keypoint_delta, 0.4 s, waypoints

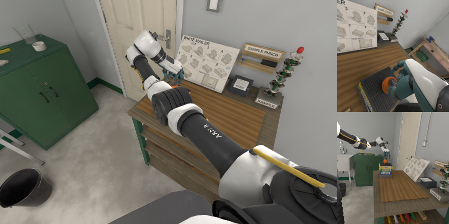R 22 456 611, 0 100 10, 100 0 -4, 20, tips 10 24 124, 21 83 125, 6 35 74, -13 68 121, -21 39 60. Base. Head -24 49. Camera 694, 0 76 65, 100 0 0

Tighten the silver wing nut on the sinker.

R500494500505500500496500500t500501500i501500500m500500499r501500500l500500500 B500500500
